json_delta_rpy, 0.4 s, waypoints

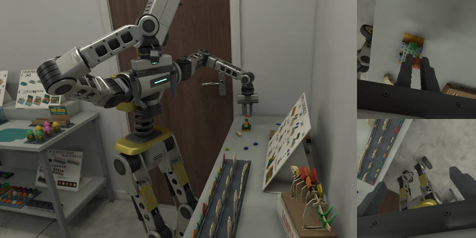R 340 -259 418, 0 0 -100, -41 -91 0, 110. L 233 544 78, 0 0 -100, 90 44 1, 15. Base. Camera 950 -854 651, -62 70 -34, 77 63 -10

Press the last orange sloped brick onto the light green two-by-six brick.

{"right": {"position": {"x": 0.1, "y": 0.2, "z": 0.1}}, "left": {"position": {"x": -4.3, "y": -11.1, "z": -13.5}, "rotation": {"roll": 0.0, "pitch": 0.0, "yaw": -2.5}, "grip": 0.00}, "base": {"forward": 0.0, "left": -0.1, "turn_left": 0.0}}
